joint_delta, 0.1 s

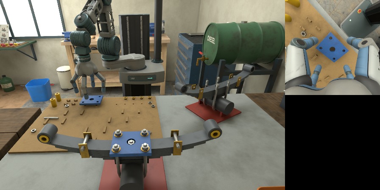R joints 65 -47 0 135 0 45 -108, 383 -233 87, 0 0 -100, 0 100 0, 120, tips 0 -69 157, 69 0 157, 0 70 157, -69 0 157. Torso joints 591. Base. Camera 1216 36 487, -89 1 -46, 2 100 -2

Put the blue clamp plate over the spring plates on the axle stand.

R498502515503500482500499t500500500i500500500m500499500r499500500 B500500500
